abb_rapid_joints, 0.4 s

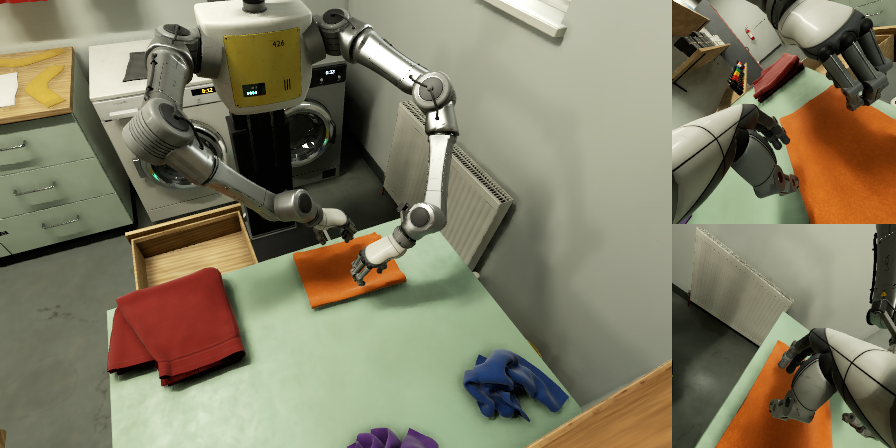R joints 91 32 -124 101 27 2 55, 537 60 884, 0 7 -100, 0 100 7, 50, tips 13 18 134, 25 84 136, 7 84 135, -12 84 131. L joints 80 39 -118 61 -7 43 76, 692 106 885, 0 -6 -100, 1 100 -6, 49, tips 13 -18 134, 25 -83 136, 7 -83 136, -11 -84 131. Torso joints 787. Base. Camera 1175 -242 1748, -59 29 -75, 39 92 5
T_ROB_R: MoveAbsJ [90.5,32.4,-123.9,101.1,26.8,2.0,55.3], vmax, fine, tool0;
T_ROB_R: g_MoveTo 49.6;
T_ROB_R: Set_thumb [13.3,17.9,133.6];
T_ROB_R: Set_index [24.6,83.6,135.6];
T_ROB_R: Set_middle [6.7,83.7,135.2];
T_ROB_R: Set_ring [-11.5,84.4,131.4];
T_ROB_L: MoveAbsJ [80.0,39.4,-117.6,61.0,-7.2,42.8,75.8], vmax, fine, tool0;
T_ROB_L: g_MoveTo 48.9;
T_ROB_L: Set_thumb [13.3,-18.2,134.1];
T_ROB_L: Set_index [25.0,-83.2,135.6];
T_ROB_L: Set_middle [6.8,-83.4,135.6];
T_ROB_L: Set_ring [-11.3,-83.9,131.1];
Set_torso [786.8];
Set_base [0.0,0.0,0.0];

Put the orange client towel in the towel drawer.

T_ROB_R: MoveAbsJ [88.7,27.8,-124.1,96.6,27.7,1.5,55.3], vmax, fine, tool0;
T_ROB_R: g_MoveTo 49.7;
T_ROB_R: Set_thumb [13.6,17.7,133.6];
T_ROB_R: Set_ring [-11.5,84.5,131.4];
T_ROB_L: MoveAbsJ [78.7,36.6,-117.9,61.7,-7.9,38.9,76.8], vmax, fine, tool0;
T_ROB_L: g_MoveTo 49.1;
T_ROB_L: Set_thumb [13.0,-18.6,134.0];
T_ROB_L: Set_middle [6.8,-82.6,135.5];
T_ROB_L: Set_ring [-11.3,-83.3,131.1];
Set_base [0.1,-0.1,0.0];
